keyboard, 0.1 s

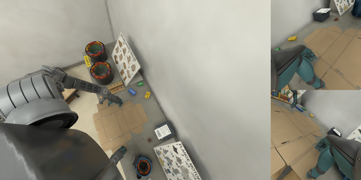R -127 1026 -129, 10 99 8, 71 -13 69, 80, tips 15 -1 125, 21 94 125, 4 94 125, -12 95 122. L -186 1004 244, -20 95 -23, -98 -20 0, 79, tips 15 0 124, 21 -94 125, 4 -94 125, -12 -95 122. Base. Head 55 69. Camera 1060, 0 93 36, 100 0 0

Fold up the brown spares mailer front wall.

L> d17 r2 s4 q1 j1 x1
